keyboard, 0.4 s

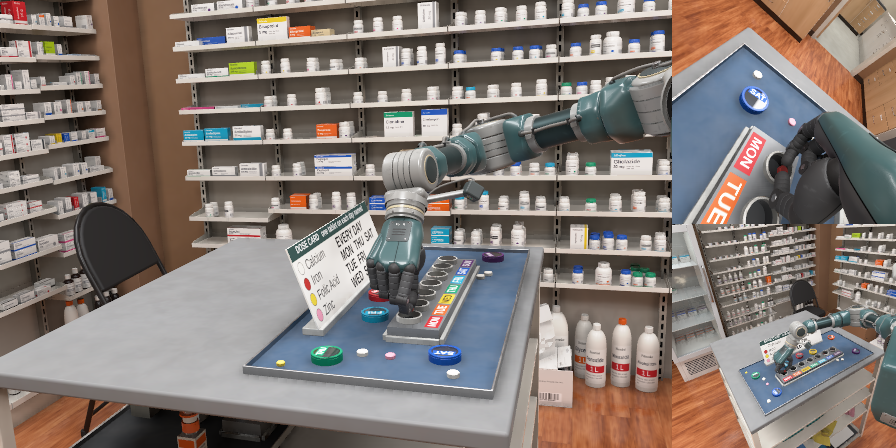R 90 343 966, 0 100 1, -33 1 -94, 1, tips 18 35 106, 18 57 108, 6 45 64, -10 41 58, -22 41 52. Base. Camera 379, -1 21 98, 100 5 0

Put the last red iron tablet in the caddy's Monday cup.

> d1 f3 s1 thumb 0 -5 2 index -1 4 1
